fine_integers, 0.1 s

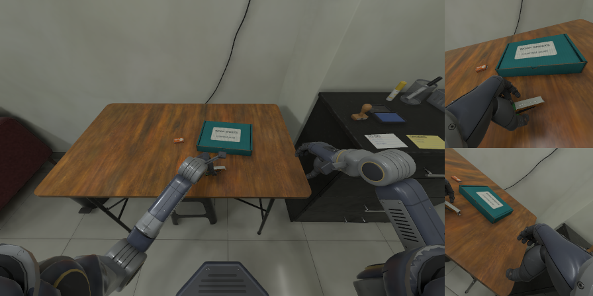R 450 -290 172, 16 12 -98, 97 16 17, 70, tips 15 4 124, 21 89 126, 4 89 125, -12 89 121, -28 91 109. L 532 41 31, 12 -36 -93, -95 -31 0, 26, tips 15 -18 124, 15 -76 125, 6 -43 75, -10 -40 66, -22 -39 60. Base. Head 0 48. Camera 111 -1 637, 67 0 -74, 0 -100 0
45025,-28993,17164,19904,23547,2952,7020,1520,392,12421,2094,8942,12554,422,8883,12513,-1237,8946,12132,-2796,9136,10851,53177,4141,3053,23340,-16905,4584,2622,1500,-1827,12431,1507,-7561,12540,560,-4338,7481,-956,-4049,6590,-2153,-3941,5952,0,0,0,5,8383

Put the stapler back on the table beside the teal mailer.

45037,-28995,17162,19902,23546,2952,6976,1527,403,12424,2089,8966,12548,427,8813,12514,-1232,8949,12126,-2786,9141,10871,53177,4151,3024,23429,-16814,4579,2638,1509,-1849,12432,1517,-7578,12502,546,-4353,7528,-956,-4048,6598,-2138,-3951,5954,4,0,0,-21,8390
